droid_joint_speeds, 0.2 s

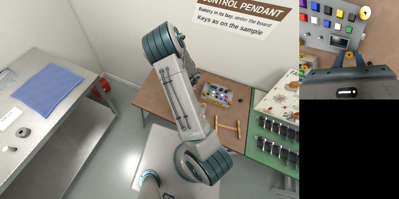R joints -53 52 -47 124 69 37 123, 456 102 64, 0 -1 -100, -22 98 -1, 33. Torso joints 572. Base. Camera -16 173 784, 45 16 -88, 33 -94 0

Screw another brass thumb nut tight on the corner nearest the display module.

[0.20, -0.15, 0.27, 0.00, -0.23, -0.23, -1.85, 0.70, -0.001, 0.000, 0.000, 0.00]
